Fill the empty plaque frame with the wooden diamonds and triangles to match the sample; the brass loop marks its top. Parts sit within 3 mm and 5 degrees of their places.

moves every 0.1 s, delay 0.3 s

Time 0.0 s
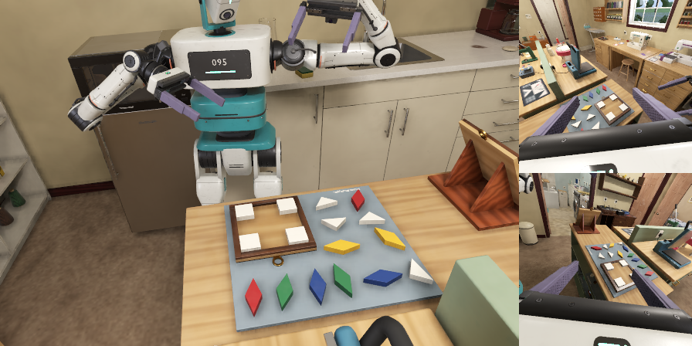C534 R459599477580544460461489409128e346615514 L532557473463546419408491537128e600585545

hold
B505500502
B517500507
B533500514
B545501519
B551501522
B551501522
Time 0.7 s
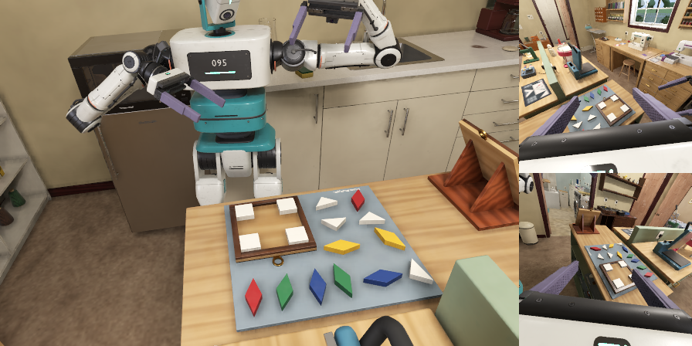C534 R461599470581544462463488408128e347615504 L533556468465546418407491535128e600585541

B545501519
B532501513
B516500507
hold
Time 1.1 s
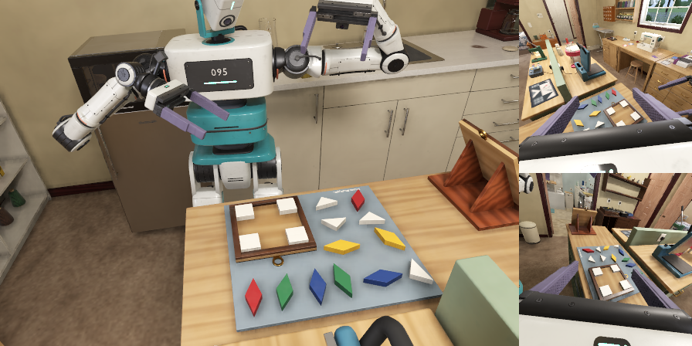C534 R468599445584544468469489405128e351615475 L540557448471546416405491529128e601585528

hold
hold
hold
hold
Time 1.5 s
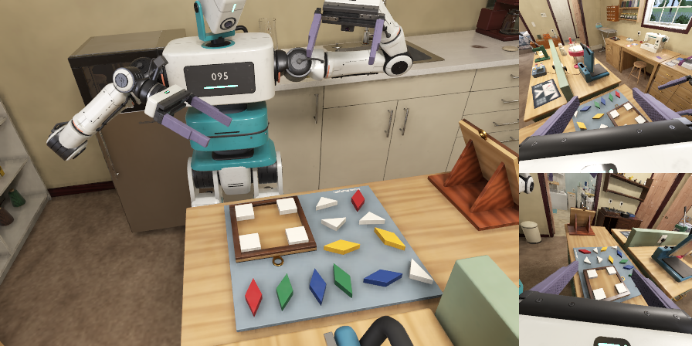C534 R468599444584544468470489405128e352615469 L541557448471546416404491528128e602585526

hold
L509503501500499500500
L519507501501498499500
L530511502502497499500
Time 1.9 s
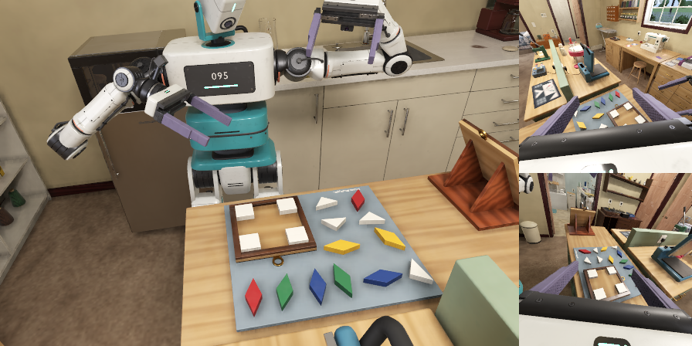C534 R468599444584544468470489405128e352615469 L541557447471546416404491528128e602585526

L539514503502496499500
L546517503502495498500
L550519504503495498500e494528496
L551519504503495498500e495522509
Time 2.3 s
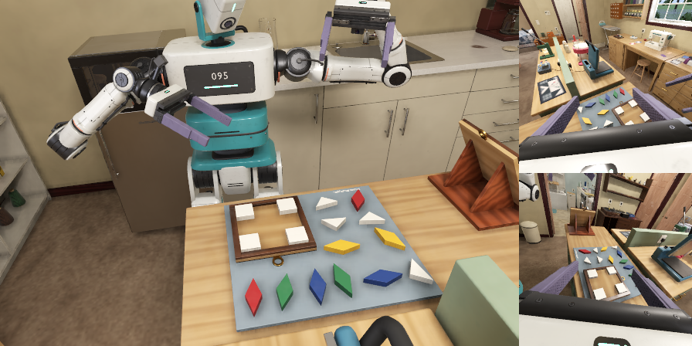C534 R468599444584544468470489405128e352615469 L556562448476548416403492523128e600597519

L551518504503494498500e497517517
L551518504503494498500e497513520
L551518504503494498500e497510521
L551518504503494498500e498506522
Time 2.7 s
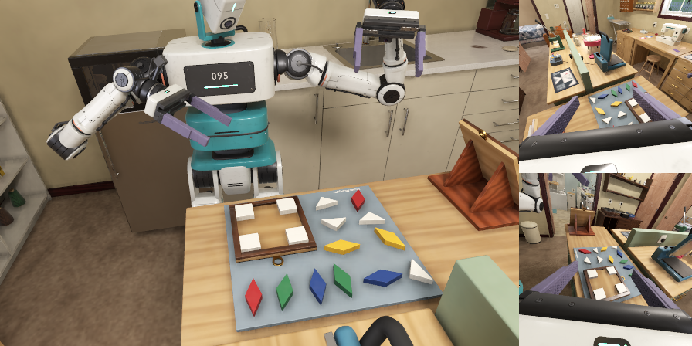C534 R468599444584544468470489405128e352615469 L576569450482551416402493517128e598608520

L551518504503494498500e498504522
L551518504503494498500e498502520
L551517504503494498500e499499516
L552517504503494498500e500499509
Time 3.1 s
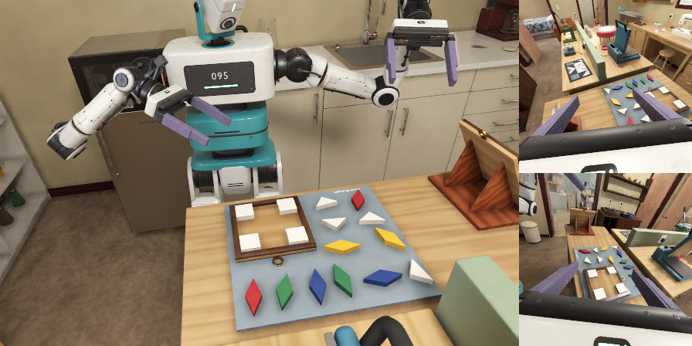C534 R468599444584544468470489405128e352615469 L598578451489555417401495509128e597612529

L551517503503494498500e500499504
L551518503503494498500e501496503
L551517503503494498500
L551517504502494498500
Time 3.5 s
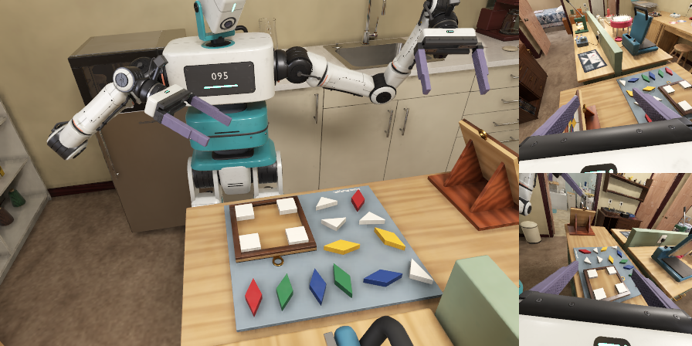C534 R468599444584544468470489405128e352615469 L623587453498559419400496500128e596612534

L550517504502495498500
L546515503502495498500
L539512502502495498500
L528508501502496498500
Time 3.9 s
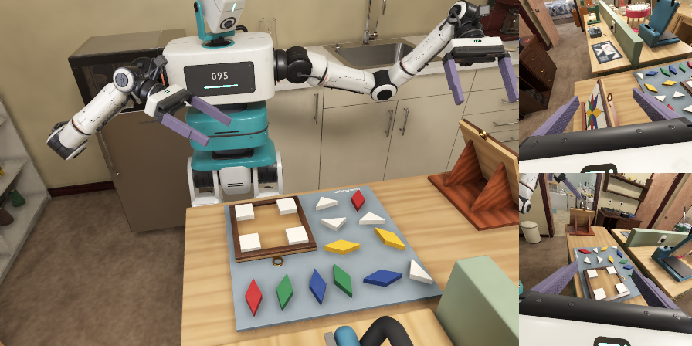C534 R468599444584544468470489405128e352615469 L645595455504562422400498493128e598608534

L518505500
L510502500
hold
hold
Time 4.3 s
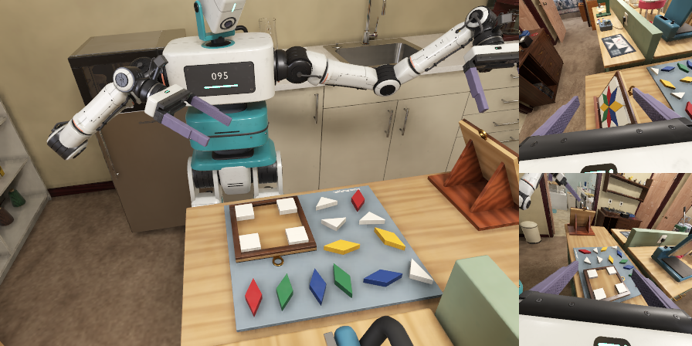C534 R468599444584544468470489405128e352615469 L656599455508564423401499489128e599604533

L501500500500499500500
L501500500
hold
hold
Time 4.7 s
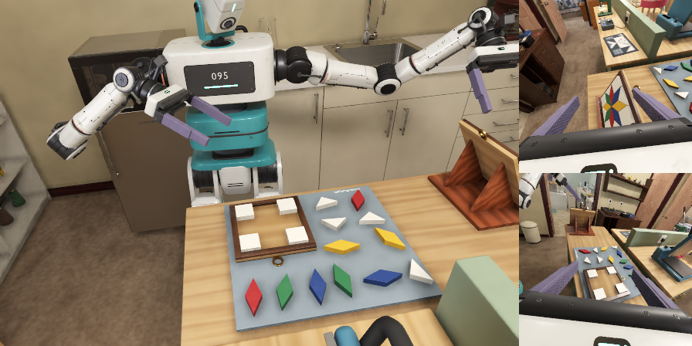C534 R468599444584544468470489405128e352615469 L657599456509564423401500489128e599604533

R495500497500502500500 L502500495499502499500
R490500492500503500500 L501501489497505499460
R484500488500505500500 L490501483494508500460
R479500485500507500500 L477500479492511500460
R475500483500509500500 L466501476492514500500
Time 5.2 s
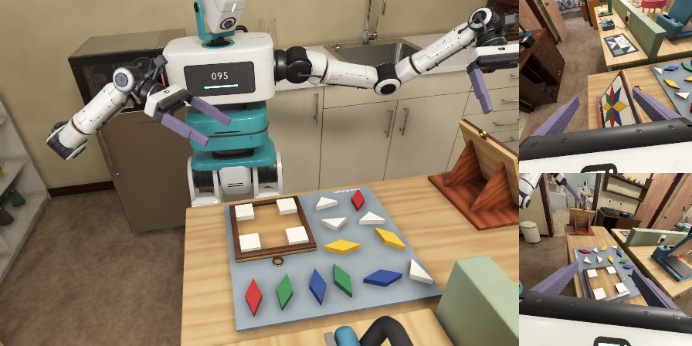C534 R467599443583544467468489406128e350614471 L657599454507563422400500491128e599603532

R473500482500509500500 L459501473493515500500
R472500483500509500500 L455502473494516501460
R471500484500509500500 L454502474495516502460
R470500486500509500500 L454502474496516501500
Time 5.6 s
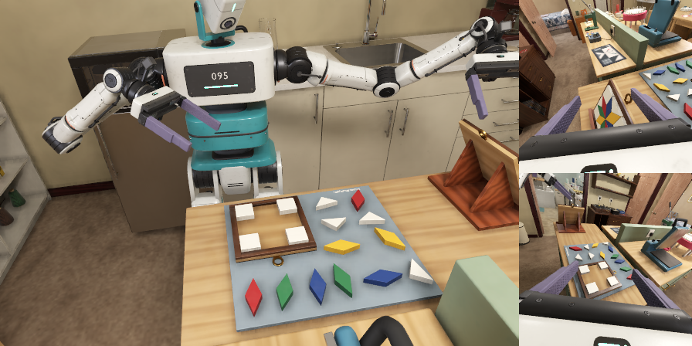C534 R457599436579544457458489410128e343612479 L646599444493554416400500509098e598608532

R469500486500509500500 L453504475497515501500
R469500487500510500500 L453505475499515501500
R469501488500510500500 L453506476500515500500
R470501490500509500500 L455505477501514500500
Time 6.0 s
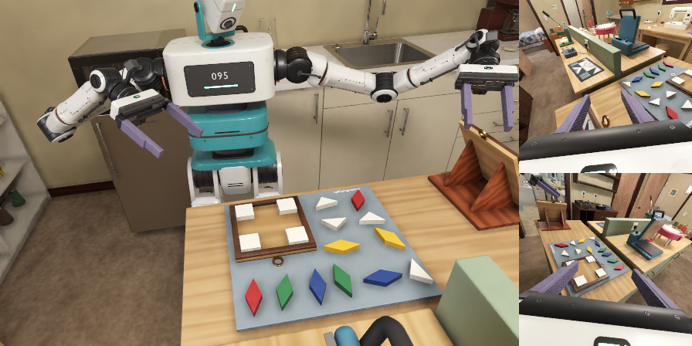C534 R444599429573544447446489417128e335607492 L625601432472548417405500532052e597610530

R471500491500508500500e489482530 L456506478502514499500
R471499492500508500500e497507520 L456507478502514498500
R469500492500509500500 L455508478503514498500e508460494
R470501493500509500500 L460508481503512497500e508439498
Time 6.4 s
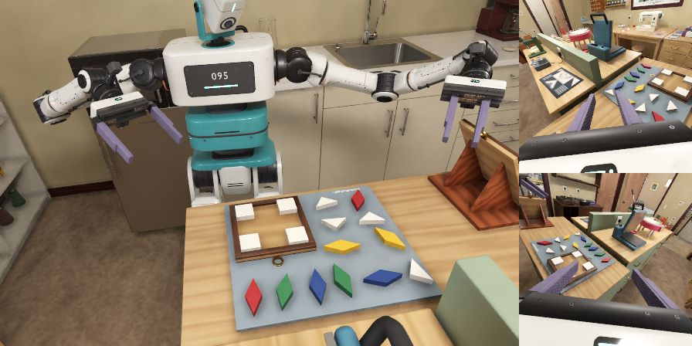C534 R428599424564544436434489426128e328598506 L602604421452550427416500555048e599605526

R475501496500507501500 L469508486503509497500e502425497
R478500497500506501500 L473508487503507497500e495429487
R475500496500507500500 L468511483504509496500e490446473
R470501496500509500500 L461514480505511495500e487461462
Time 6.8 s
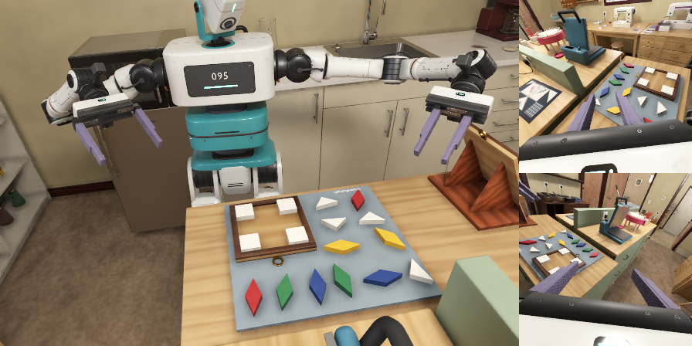C534 R417599421556544430426489434128e331610510 L585607413443554439427500568048e601580525

R467501498500509500500 L456518480505512494500e484470458
R467500499500509500500 L456519481505512493500
R470500500500509500500 L458522483505512492500
R474500500500508501500 L459527484504511491500
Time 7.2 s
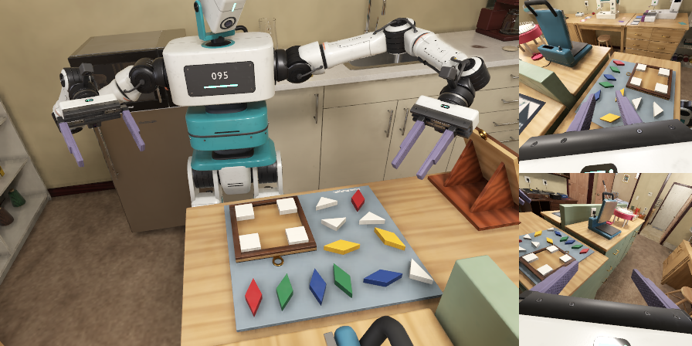C534 R403599420547544423418489444128e334620514 L567613405438564454440499580048e596560509

R481500500501505501500 L462532486504509492500
R488500500501503500500 L466537490504508493500
R493500500500502500500 L475538494503506494500
L483536498501504496500
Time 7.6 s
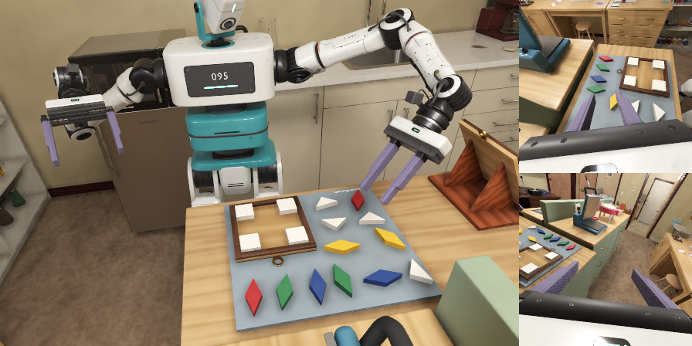C534 R392599420538544418412489453128e336625517 L551623399440573468453500588048e586555491

R499500501 L491529500500502498500
L496519501
R500500500 L499510500
L500505500
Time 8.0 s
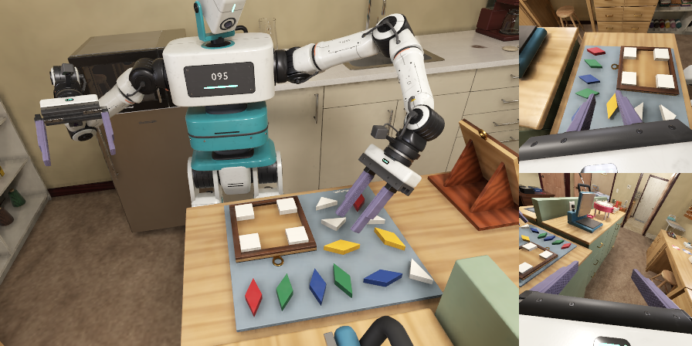C534 R389599420536544418411489455128e337625517 L540640397443579476461500592048e582558482

hold
hold
hold
hold
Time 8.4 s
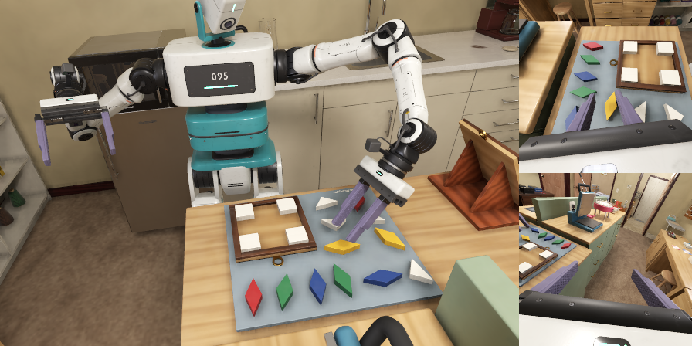C534 R389599420536544418411489455128e337625517 L540644397443579476461500592048e582559481

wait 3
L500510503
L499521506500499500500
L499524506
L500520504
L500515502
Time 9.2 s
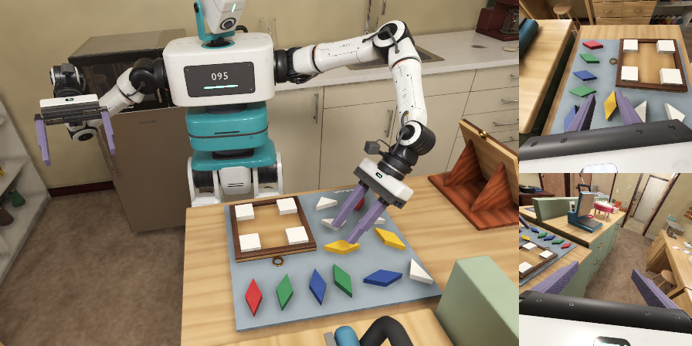C534 R389599420536544418411489455128e337625517 L540649398444579476460500592048e583561481

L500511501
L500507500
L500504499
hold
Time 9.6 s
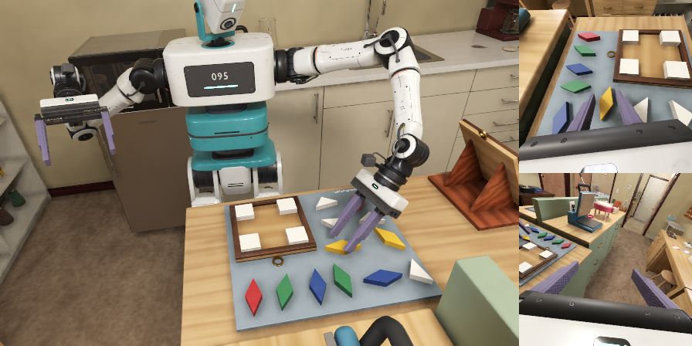C534 R389599420536544418411489455128e337625517 L540656399443579475460500592048e583565480

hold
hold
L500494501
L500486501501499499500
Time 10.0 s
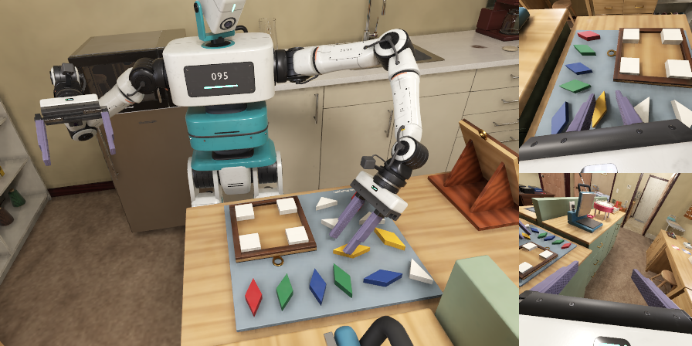C534 R389599421536544418411489455128e337625517 L540656399443579475460500592048e583565480

L500484499501494499500
L501488499501488498500
L502493499502485497500
L502496498502483497500
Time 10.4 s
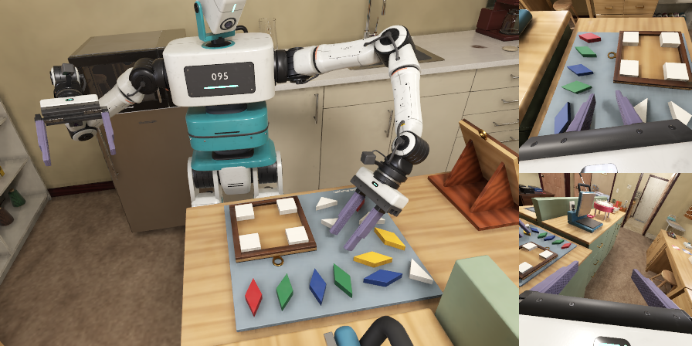C534 R389599420536544418411489455128e337625517 L540652399445579473456500590048e583561482

L501498498502482497500
L501499498502482497500
L502499498503482498500
L503499498503482498500
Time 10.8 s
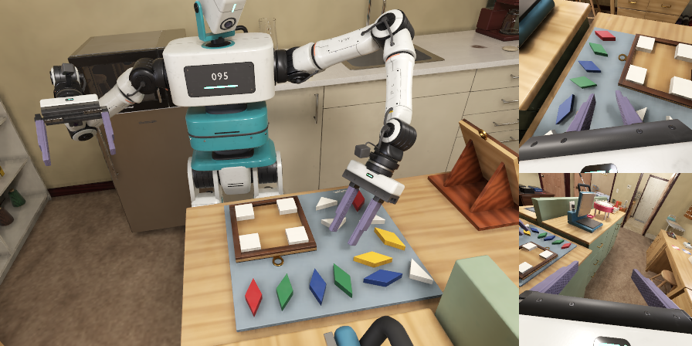C534 R389599420536544418411489455128e337625517 L540649398457582463435500576048e580551484

L503499498503482498500e477479493
L502499498503483498500e481484494
L502500499503484498500e490492497
L502500499503484498500e497497500
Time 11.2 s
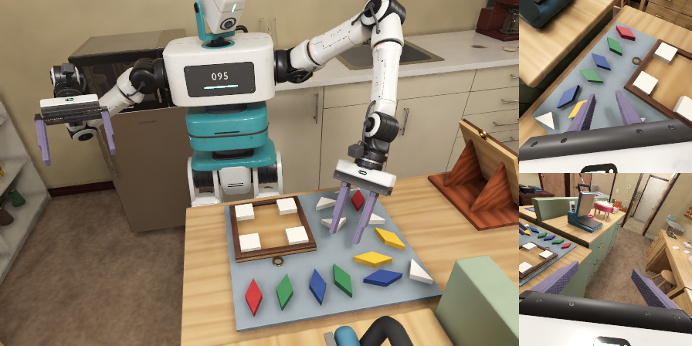C534 R389599420536544418411489455128e337625517 L541649397471585456416500554048e571542482

L501499499503484499500e499500499
L502499498503482499500e499501498
L503500498503481499500e499503496
L504500498503481499500e499503496
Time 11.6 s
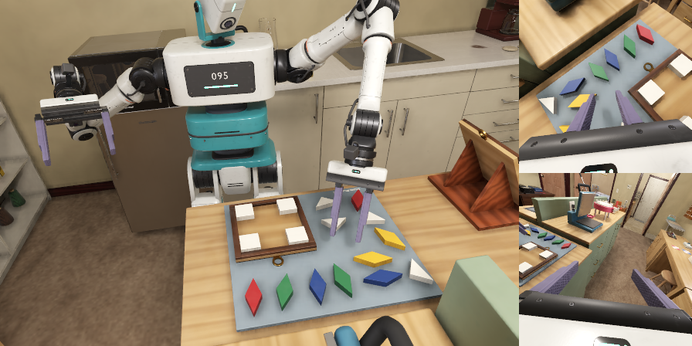C534 R389599421536544418411489455128e337625517 L542649397486588455404500529048e568540481

L504500499504482500500e499504495
L503500499504482500500e499505494
L503500499503481500500e499506493
L503500499503481500500e499507493
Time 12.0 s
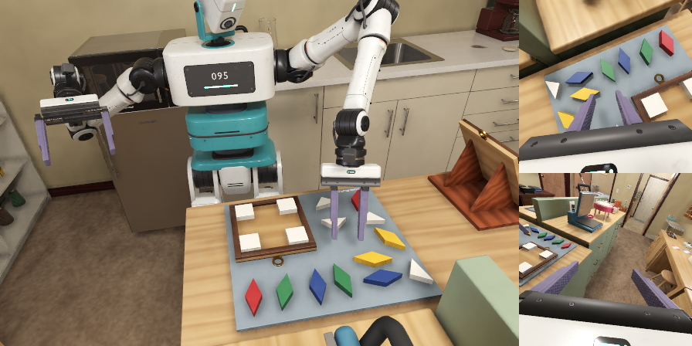C534 R389599420536544418411489455128e337625517 L544649396500591458400500501048e568541479

L503500499503482501500e499508492
L502501500504482501500e499509492
L502500500504482501500e499510492
L503500500503483501500e499510492
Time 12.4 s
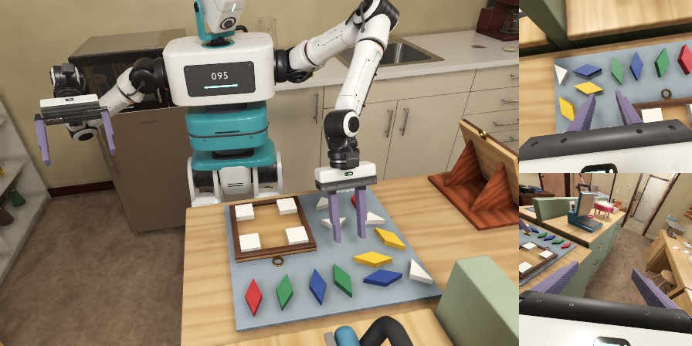C534 R389599420536544418411489455128e337625517 L545649396509592463403500476048e567544476

L503501500503483501500e500511492
L502501500503482502500e500512492
L502501500502482502500e500511493
L503501500502482502500e500511493
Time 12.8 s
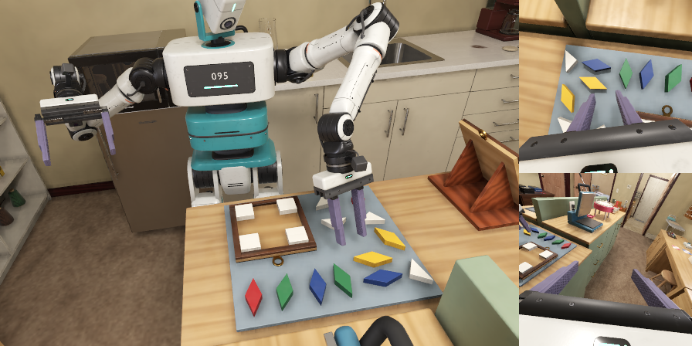C534 R389599421536544418411489455128e337625517 L546649396517595473415501447048e567549472

L503501500503482502500e499512493
L502501500503482503500e499512493
L502501501502482503500e500511494
L503501501502483502500e500510495
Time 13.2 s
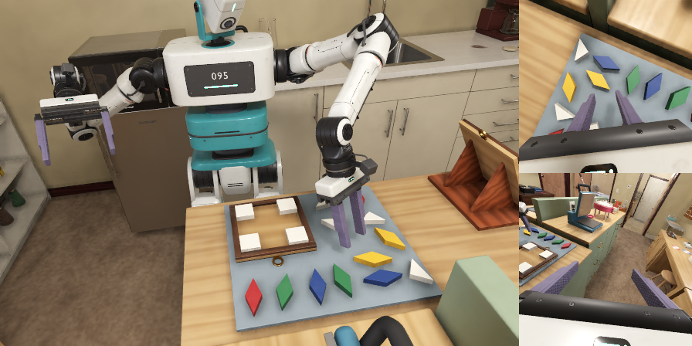C534 R389599421536544418411489455128e337625517 L547649396520596481431500428048e567554469

L502502501501484502500e500510495
L501502500501486502500
L502502500501489502500e500507497
L501504501500494501500
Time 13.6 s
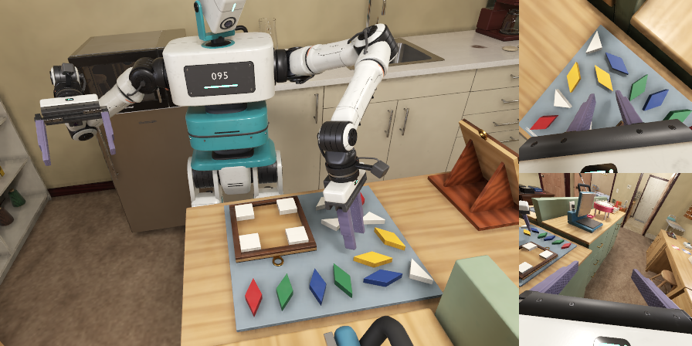C534 R389599420536544418411489455128e337625517 L548650396520597489452500412048e567559466

L501505501500497500500
L500504500
hold
hold
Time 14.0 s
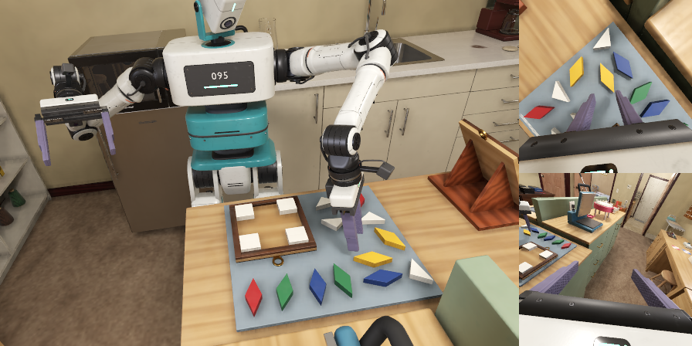C534 R389599421536544418411489455128e337625517 L549651396520598493463500407048e566561465

hold
L500491500
L500481501500502500500
L502474506499507499500
L504472512499511497500
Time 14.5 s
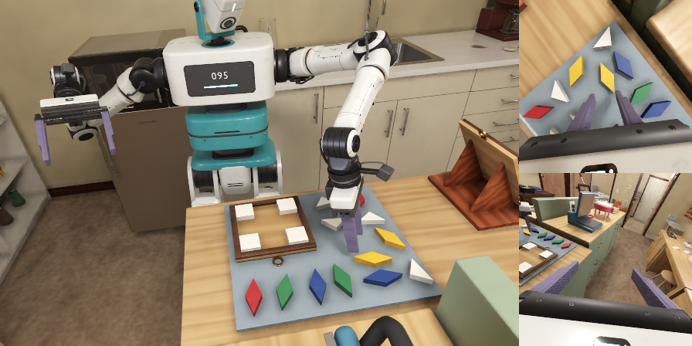C534 R389599420536544418411489455128e337625517 L548651396520598493463500407048e566561465

L505475516498514496500
L505481517498516496500e519491523
L506487518498517496500
L506490517497518496500
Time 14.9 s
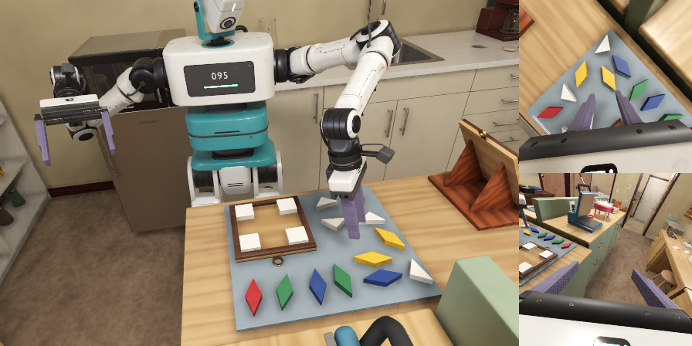C534 R389599420536544418411489455128e337625517 L550640400522597488452500412048e571554473

L506491518496517496500
L506493519497517496500
L505495518497517497500
L505496518496517497500
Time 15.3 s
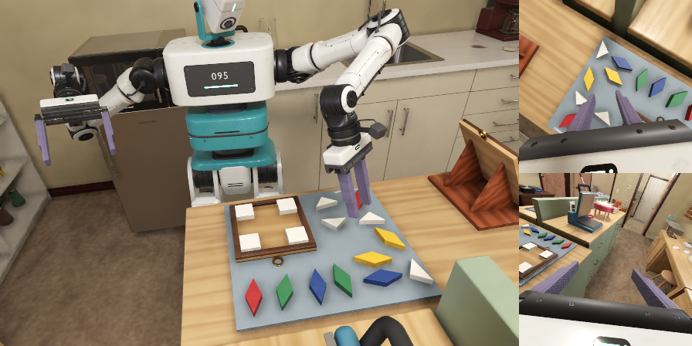C534 R389599420536544418411489455128e337625517 L552634408523595477430500429048e580552484

L506496518496517497500
L506497519496517497500e522520533
R500500500500501500500 L506499519496517498500e522527535
L506500519496517499500e520532537
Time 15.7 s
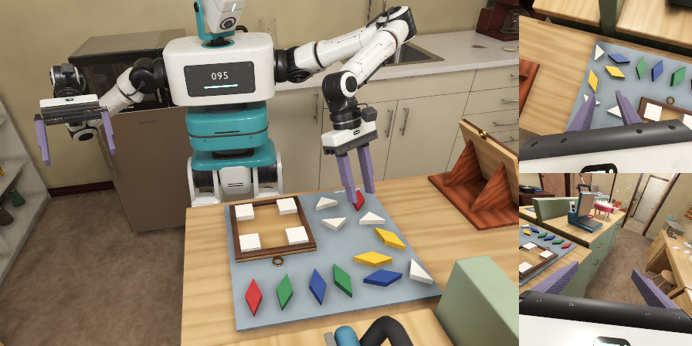C534 R389599420536544418411489455128e337625517 L555631416520591465413500450048e590555498

L505500519496517499500e518538539
L505501519495517499500
L505503519495517499500
L505505519495516499500
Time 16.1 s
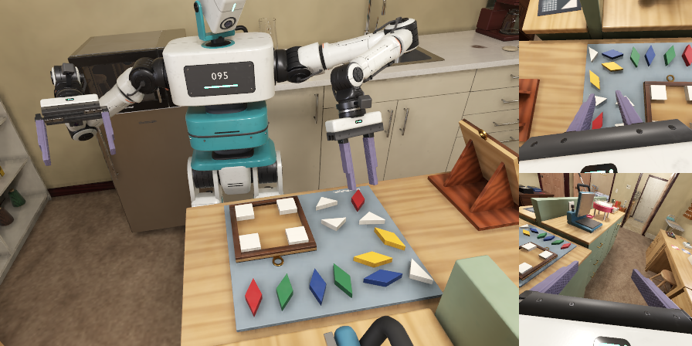C534 R389599421536544418411489456128e337625517 L558631425510588453402500479048e599570515

L505506517496515499500
L504507514497513500500
L502508510498509500500
L502508506499505500500
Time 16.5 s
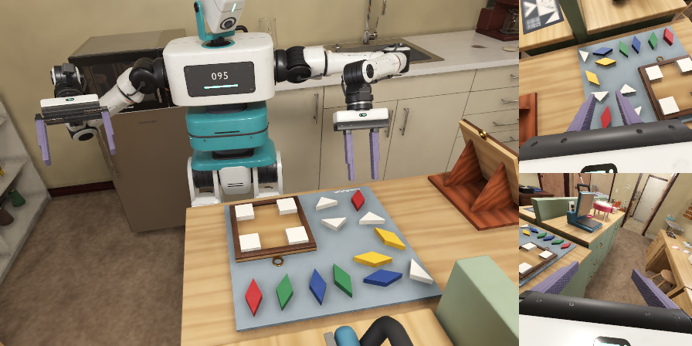C534 R389599421536544418411489456128e337625517 L560632434498583445400500504048e601596532

L501506503500502500500
L501503501500501500500
L500501500
hold
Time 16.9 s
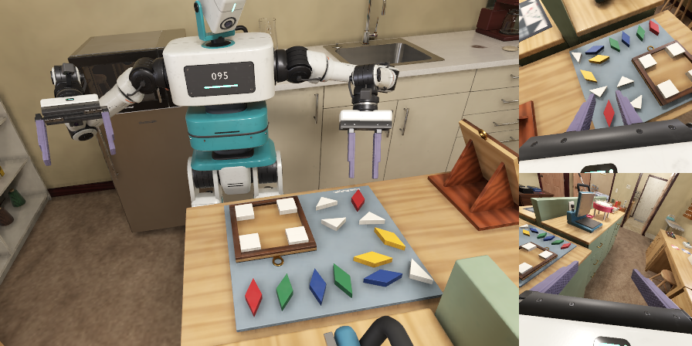C534 R389599421536544418411489456128e337625517 L561635437492582443401500513048e598606538

hold
hold
L501500501500501500500
L503501502501504499500
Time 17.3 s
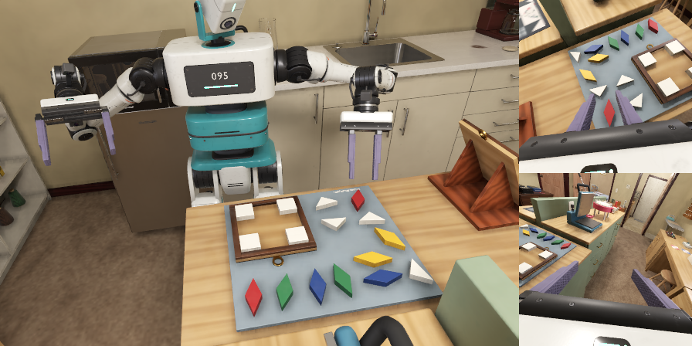C534 R389599420536544418411489456128e337625517 L561636437492582443401500514048e598606538

L505503504502508499500e497509502
L504504506502513499500e494518501
L502504507502516499500e493521499
L499504508501519500500e492521499
L496503507500520501500e491522497
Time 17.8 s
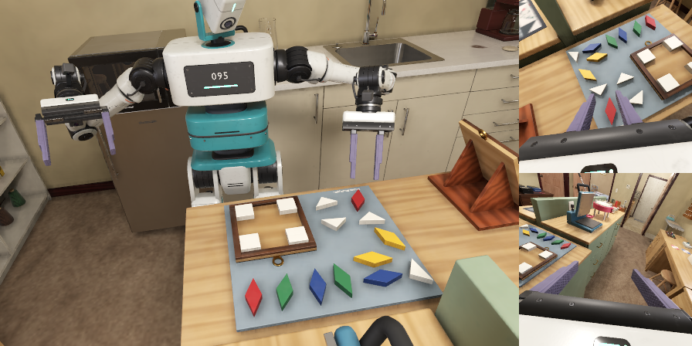C534 R389599420536544418411489456128e337625517 L562637439486583446403501526048e596611539

L494502506499518502500e492520495
L494501504498514502500e494514496
L496501502498508501500e496508498
L498500500499503500500e498503497
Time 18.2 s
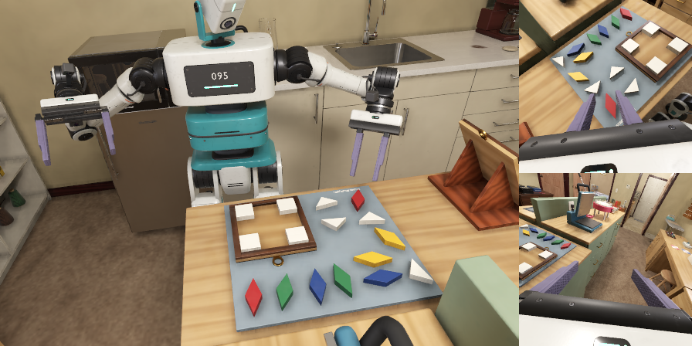C534 R389599420536544418411489456128e337625517 L561638442470583452415500553048e592620538

Le500500499
hold
hold
L500507501
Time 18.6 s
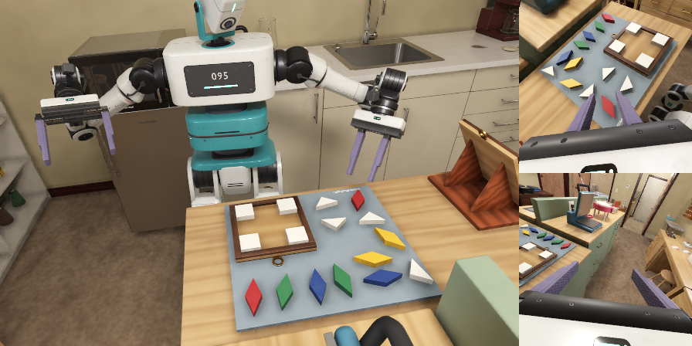C534 R389599420536544418411489456128e337625517 L560638442466582453419500559048e591622537

L500514501
L501521501
L501524500
L500520500501500500500
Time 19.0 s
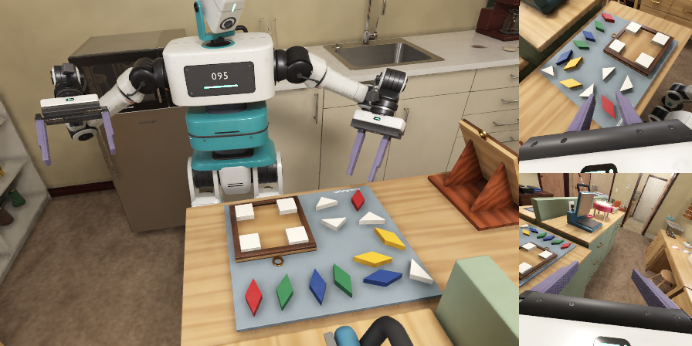C534 R389599420536544418411489456128e337625517 L560641442466582454419500559048e590624538

L500513500
L500507500
hold
hold
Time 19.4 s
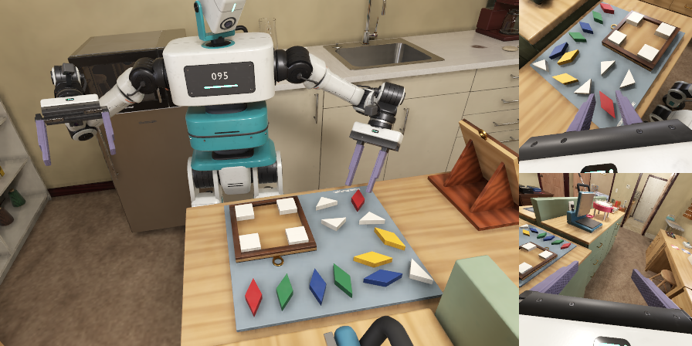C534 R389599420536544418411489456128e337625517 L560650442466582454419499559048e588627541

L500500500
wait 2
L501507501
L501513502
L501513501
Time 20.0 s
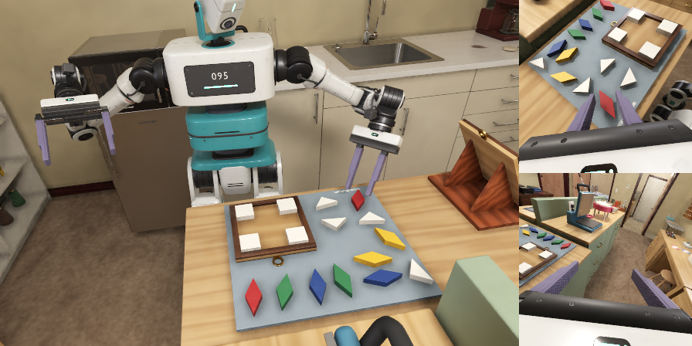C534 R389599420536544418411489456128e337625517 L560650442466582454419500559048e588627541

L501510500499500499500
L501507500
L500504500500500500500
L500502500
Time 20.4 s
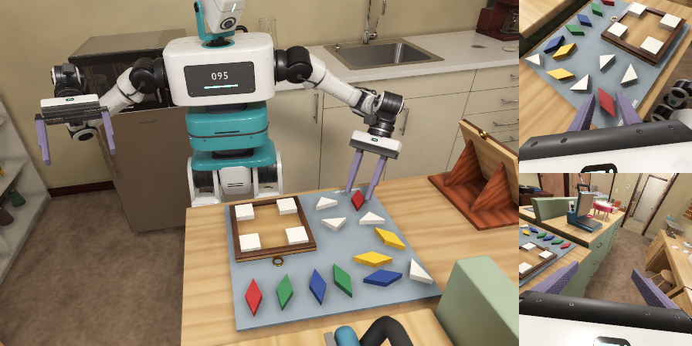C534 R389599420536544418411489456128e337625517 L560656443467582454419501559048e585629543

L500501500
L500500500500500500481
hold
hold
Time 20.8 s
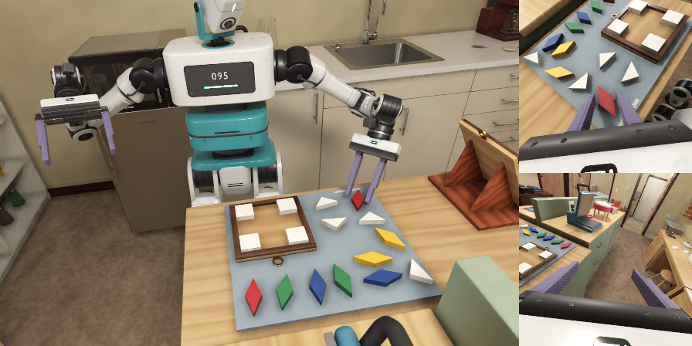C534 R389599420536544418411489456128e337625517 L560657443466582454419500559048e585630544

hold
hold
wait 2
L500500500500500500494
hold
